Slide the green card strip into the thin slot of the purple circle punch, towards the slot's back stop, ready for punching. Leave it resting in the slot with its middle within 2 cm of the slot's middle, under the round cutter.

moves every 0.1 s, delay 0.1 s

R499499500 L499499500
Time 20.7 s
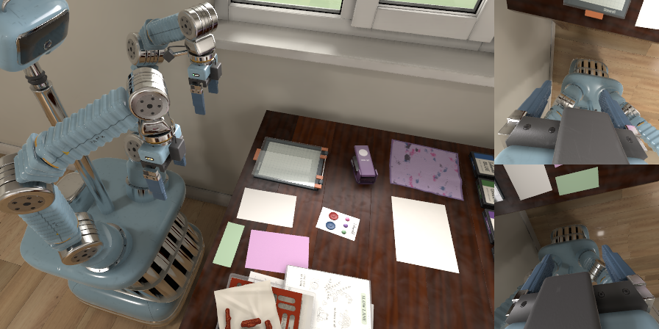C547 R455642372500600500470500404094e388624356 L471642445500600500471500404094e422625492

R499501500 L499500500
R499505500e500507500 L499505500e500507500
R499512500e501515500 L499512500e501515500
R499519500e501522500 L499520500e500522500
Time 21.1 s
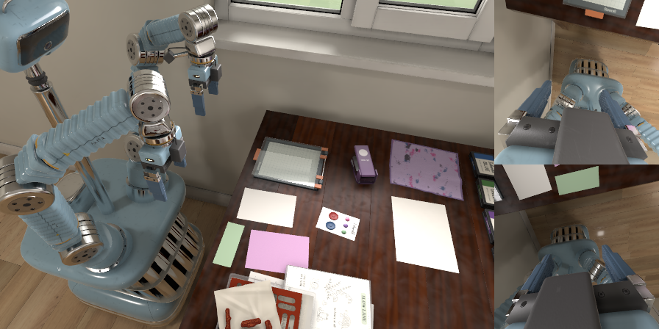C547 R455644372500600500470500404094e388624356 L471644445500600500471500404094e421625492

R499525500e499523499 L499525500e499523501
R499526500e498523499 L499526500e498523502
R499525500e498522499 L499525500e498522501
R499521500e500522500 L499521500e500522500
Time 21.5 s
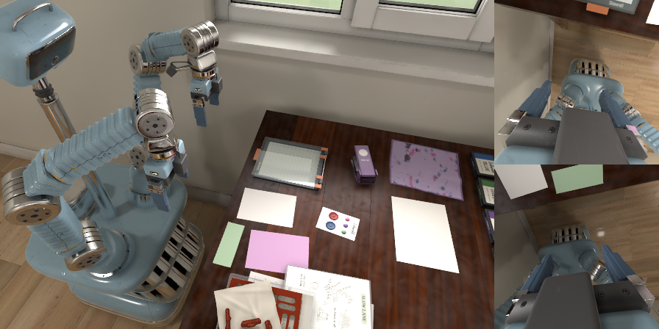C547 R455654372500600500470500404094e388633355 L471654445500600500471500404094e421634492

R499520500e501522500 L499519500e501522500
R499520500e501522501 L499519500e501522500
R499521500e500523501 L500521500e500523500
R499521501e500523500 L500522501e500523500
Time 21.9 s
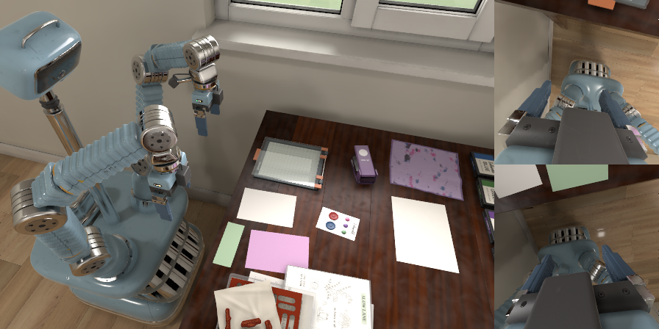C547 R455663372500600500470500404094e387642355 L471663445500600500471500404094e421643493

R500522500e501523500 L499522501e500523500
R500521500e501523500 L499521500e500523500
R499521500e500522500 L499520500e501523500
R499520500e500522500 L499520500e501522499
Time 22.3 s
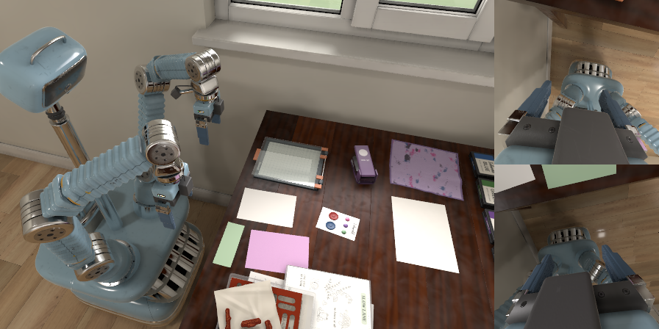C547 R455672372500600500471500404094e388651355 L471672445500600500471500404094e421652493

R499516500e502522502 L499516500e502522498
R499509500e504518503 L499510500e504518498
R499503500
hold
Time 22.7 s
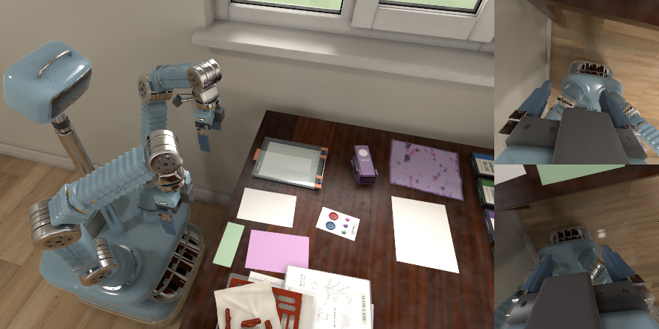C547 R455678372500600500470500404094e388659356 L471679445500600500471500404094e422661492

hold
hold
hold
R500500500501502498500 L499499500500500500460
R501500499502505496500 L499499500500500500460
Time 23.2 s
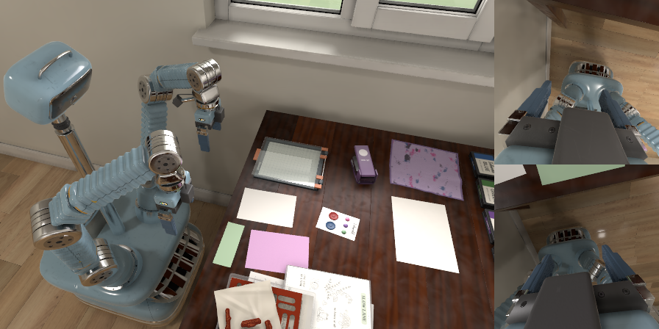C547 R455678372500600500470500404094e388660356 L471678445500600500471500404094e422661492

R503501497504508493500 L499499500500500500460
R504502496505511491500 L500499500500500500460
R505502495506513490500 L500499500500500500460
R506502496506515489500 L499498500500500500460
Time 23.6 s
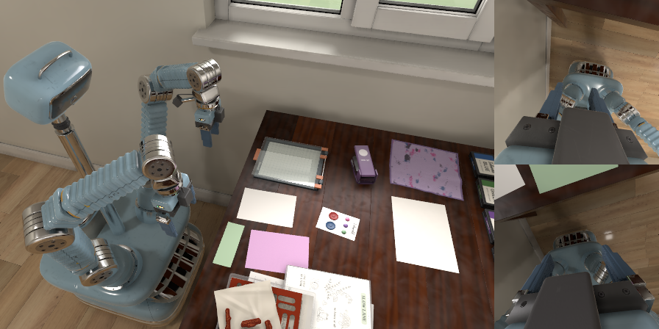C547 R457679371508600504461507408094e384660353 L471679445500600500471500404044e422661492

R506502495506515488500 L499499500500500500470
R506502495506515488500
R505502494507514488500
R506502495507514488500
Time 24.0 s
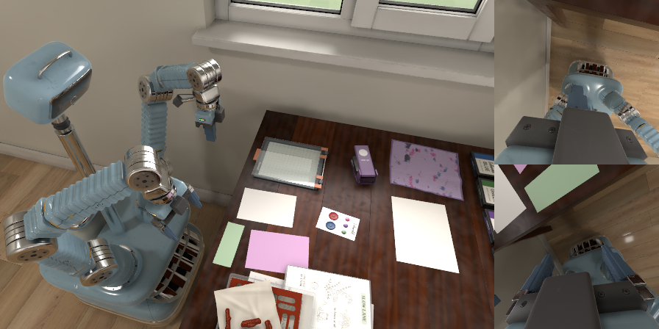C547 R459680369525596509446521419094e376661348 L471679445499600500471500404000e422661492

R506501494506515487500 L499498500
R506501494506515488500
R505501494507515488500
R505501494507514488500
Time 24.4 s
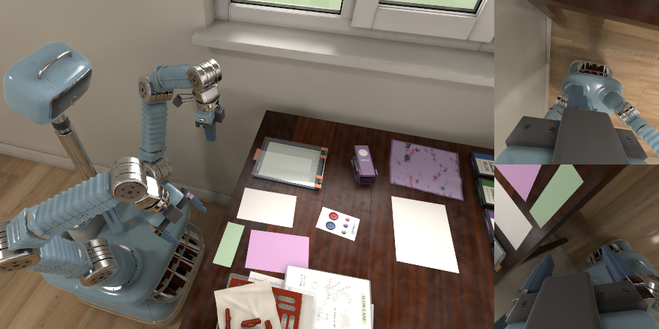C547 R462682367543590510436538434094e367663344 L471678445499600500471500404000e422661492

R505500494506514488500
R505500494506514488500
R505501493506515489500
R505501493506515489500
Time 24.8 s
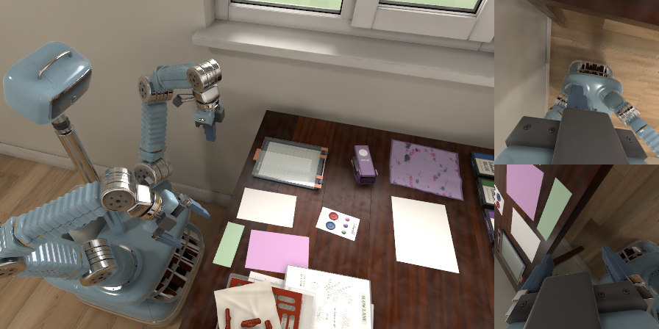C547 R464682364559581507432554451094e359666340 L471678445499600500471500404000e422661492

R505500493506515488500
R505500492506514488500
R505500493507514488500
R504501493507514488500
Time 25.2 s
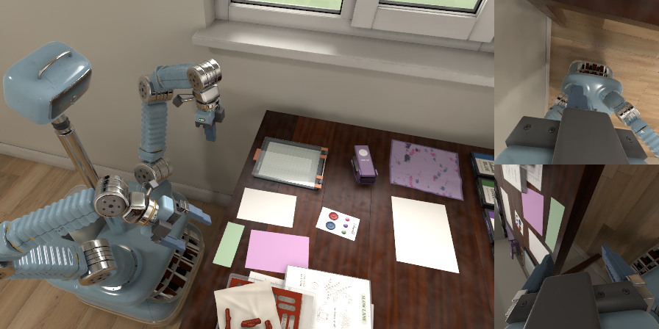C547 R467683361572570500433568471094e352668339 L471678445499600500471500404000e422661492

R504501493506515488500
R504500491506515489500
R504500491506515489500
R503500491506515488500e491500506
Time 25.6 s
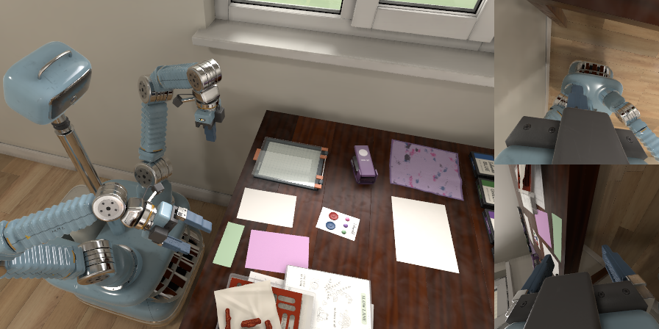C547 R469684358581558490441580490094e347670341 L471678445499600500471500404000e422661492

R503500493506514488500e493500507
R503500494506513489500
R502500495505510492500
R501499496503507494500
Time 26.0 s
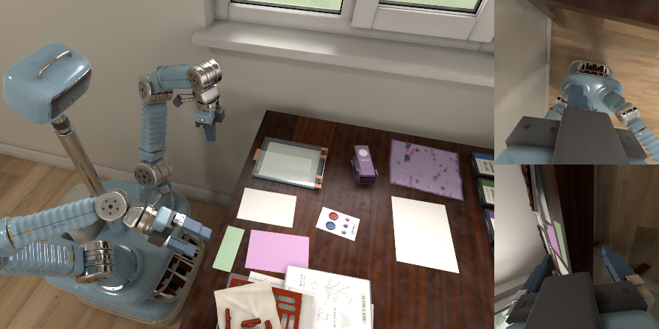C547 R470685354586546478455589507094e344669344 L471678445499600500471500404000e422661492

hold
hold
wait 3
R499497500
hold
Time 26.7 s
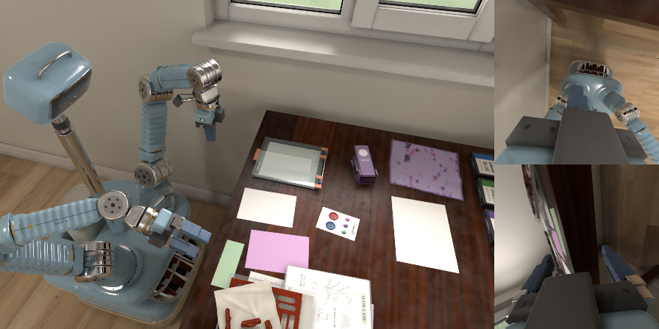C547 R471685353587542474460591512094e343669346 L471678445500600500471500404000e422661492

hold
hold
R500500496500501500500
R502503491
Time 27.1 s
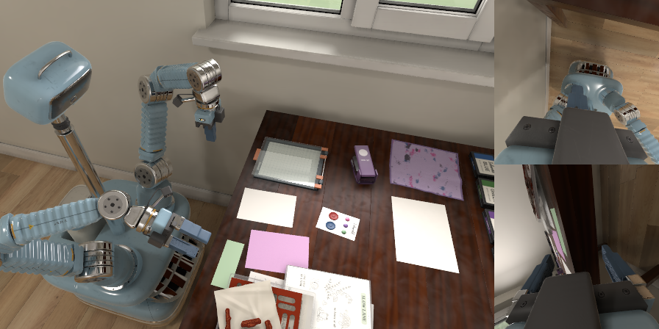C547 R470685353587542474460591512094e343669346 L471678445500600500471500404000e422661492

R505507483
R507510477
R508511475
R510510477501500500500
